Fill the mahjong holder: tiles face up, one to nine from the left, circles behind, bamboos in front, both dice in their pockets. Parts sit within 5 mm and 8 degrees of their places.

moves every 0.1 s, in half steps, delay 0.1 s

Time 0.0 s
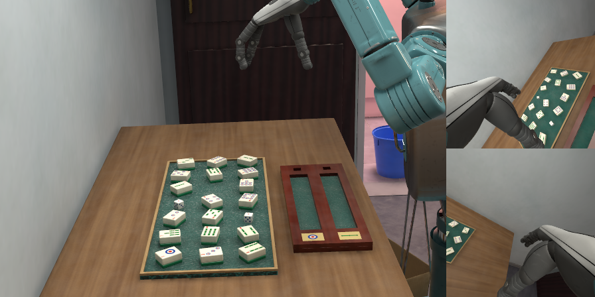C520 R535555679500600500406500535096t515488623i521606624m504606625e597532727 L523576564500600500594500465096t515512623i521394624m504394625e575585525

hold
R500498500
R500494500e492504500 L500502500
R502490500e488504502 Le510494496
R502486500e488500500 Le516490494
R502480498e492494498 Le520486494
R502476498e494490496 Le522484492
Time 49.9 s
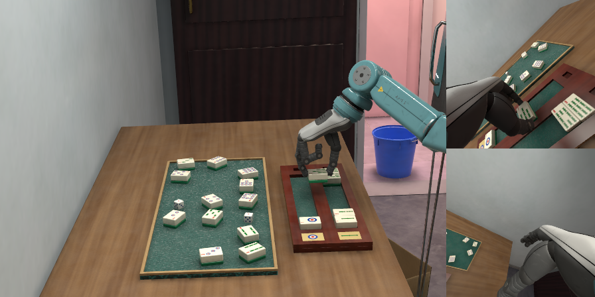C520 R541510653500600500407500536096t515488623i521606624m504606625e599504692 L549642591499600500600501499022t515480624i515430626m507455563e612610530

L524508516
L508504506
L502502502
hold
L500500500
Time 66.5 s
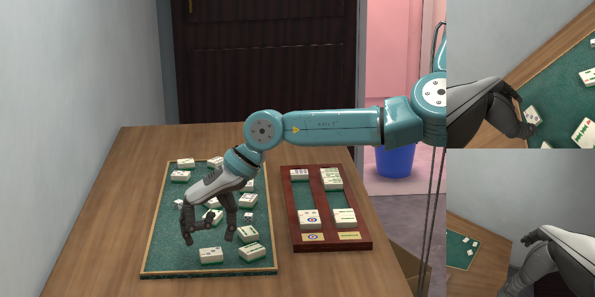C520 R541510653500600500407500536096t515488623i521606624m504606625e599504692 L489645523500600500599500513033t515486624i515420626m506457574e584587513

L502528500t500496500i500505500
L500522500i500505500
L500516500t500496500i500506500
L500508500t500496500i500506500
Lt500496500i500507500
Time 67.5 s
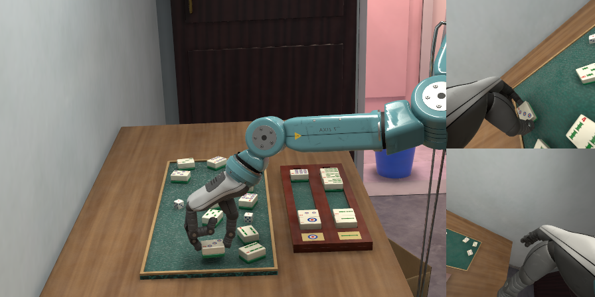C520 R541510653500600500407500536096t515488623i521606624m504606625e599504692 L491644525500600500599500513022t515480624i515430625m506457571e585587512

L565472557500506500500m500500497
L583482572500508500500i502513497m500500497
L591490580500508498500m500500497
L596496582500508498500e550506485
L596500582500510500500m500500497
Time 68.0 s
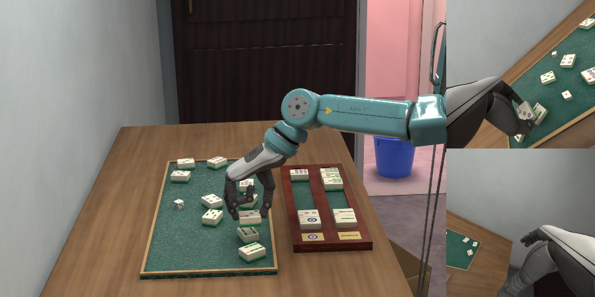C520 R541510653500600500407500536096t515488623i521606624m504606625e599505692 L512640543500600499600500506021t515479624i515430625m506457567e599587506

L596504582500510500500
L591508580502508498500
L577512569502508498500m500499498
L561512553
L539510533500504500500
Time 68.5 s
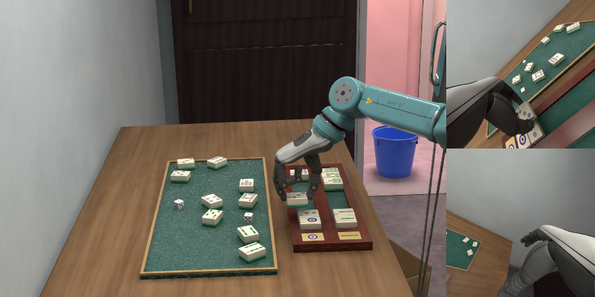C520 R541510653500600500407500536096t515488623i521606624m504606625e599505692 L534642562500600500600500499022t515479624i515430625m506456564e610593508

L520508518
hold
L502502502500500498500
hold
hold
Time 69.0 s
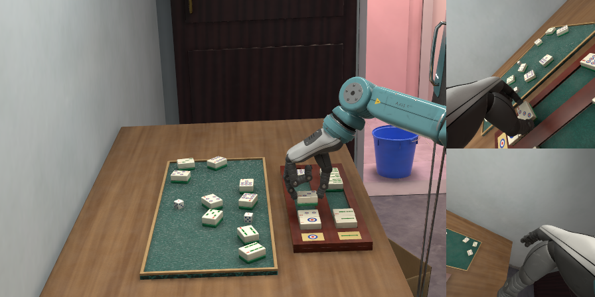C520 R541510653500600500407500536096t515488623i521606624m504606625e599505692 L537643564500600500600500498022t515479624i515430625m506456563e611595509

L498510500
L500520500
L500522500
L500520500
L500518498
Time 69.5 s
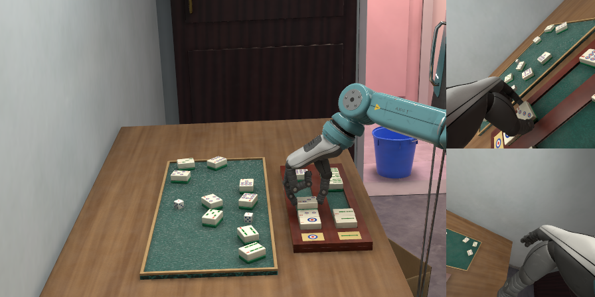C520 R541510653500600500407500536096t515488623i521606624m504606625e599505692 L537647564500600500600500498022t515479624i515430625m506456563e612596510

L500514498
hold
hold
hold
L500502498t501493499i501507499
L500504498498498502500t499500500i500501500
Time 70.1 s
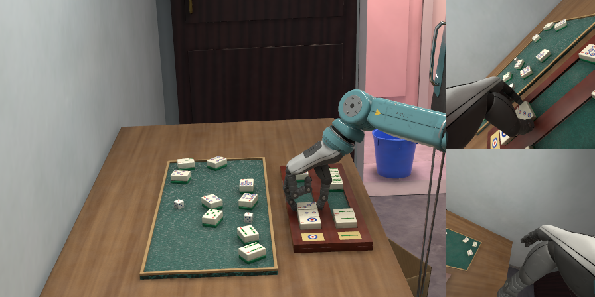C520 R541510653500600500407500536096t515488623i521606624m504606625e599505692 L537649564500600500600500498022t515480624i515429625m506456563e612596511

Lt500501500i500499500
L500500500500500500500t500501500i500498500
L500494498t500502500i500498500
L500488498t500503500i500498500e494488492
L496476492500498500500t500508500i500491500m500501504e490486488
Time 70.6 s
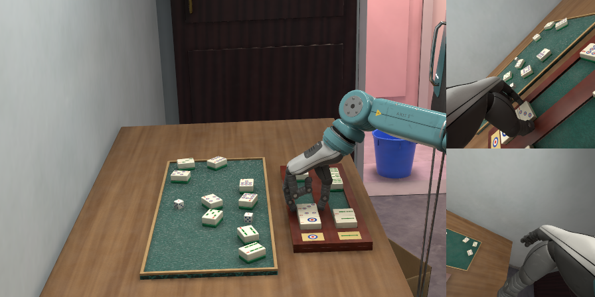C520 R541510653500600500407500536096t515488623i521606624m504606625e599504692 L537648563500600499600500498027t515482624i515426626m506456563e612596510

L486466482500492500500i500491500m500500506e488486488
L467466457500480500500m500500506
L447470431500470500500m500500506
L434480411500464500500m500500505
L428488403500460500500
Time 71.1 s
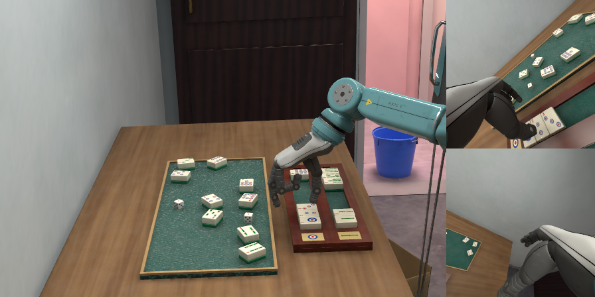C520 R541510653500600500407500536096t515488623i521606624m504606625e599504692 L526641550500600500598500518037t515489624i515418626m506457573e608593508

L428496401500458500500
L428498403500460500500e462498507
L438504417500464502500e462498509
L453508435498472502500
L471510461498482500500
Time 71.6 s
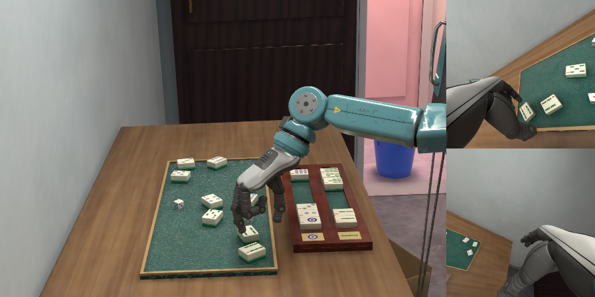C520 R540510653500600500407500536096t515488623i521606624m504606625e599504692 L509641527500600500587500550038t515490624i515417626m506456574e599593510

L484510480500492500500
L494506492
hold
hold
hold
L500516502t500495500i500505500
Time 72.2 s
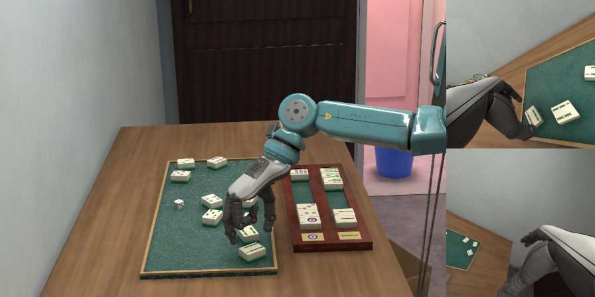C520 R541510653500600500407500536096t515488623i521606624m504606625e599504692 L507642524500600500585500553038t515490624i515417626m506456574e597593511

L500528502
L502532502t500495500i500505500
L500528500t500496500i500505500
L500522500t500496500i500506500
L500516500t500496500i500506500
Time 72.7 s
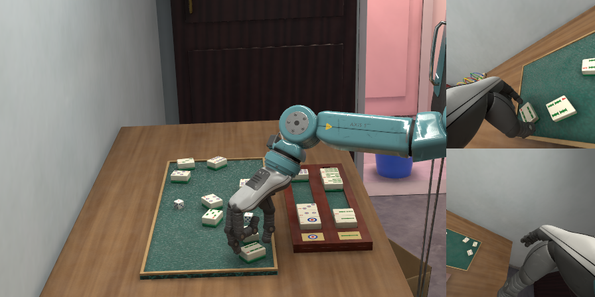C520 R541510653500600500407500536096t515488623i521606624m504606625e599504692 L507649524500600500585500553027t515483624i515426626m506456574e598596514

Lt500496500i500506500
L500500500498498500500t500496500i500506500
L500490500t500498500i500504499
L500480502500500500500t500493499i501508498m500500498
L506470506500502502500t501487498i502512497m500500497
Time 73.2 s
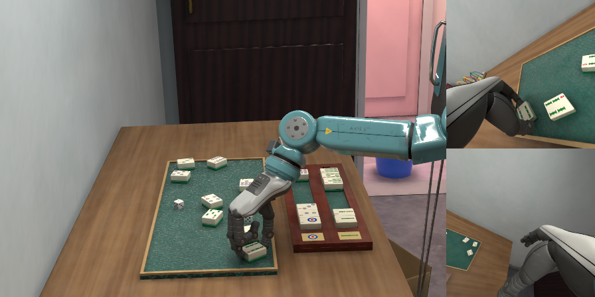C520 R540510653500600500407500536096t515488623i521606624m504606625e599504692 L507649524500600499584500554024t515481625i515430626m506456574e598596514

L514466518500506500500t501486497i502512497m500500497
L535466545500512500500t501485497i501514497m500500497
L553472571500520500500i501514497m500500497
L568482589500524500500m500500497e534500489
L574490599500526498500m500500497e530504495
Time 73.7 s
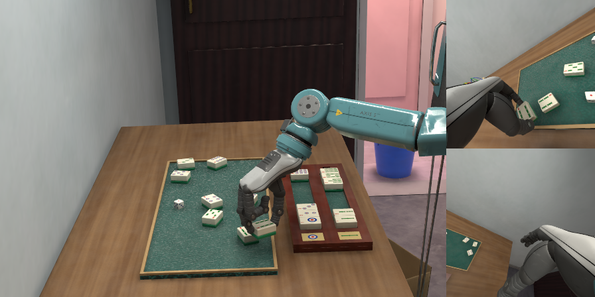C520 R541510653500600500407500536096t515488623i521606624m504606625e599505692 L516641536499600499590501544022t515480624i515430626m507456569e604595511

L576496603502528498500e528510503
L576500603502528498500m500500497e524514510
L576500603500528500500e520518514
L576502603500528500500e516522520
L576504601500528498500m500499498e514526526
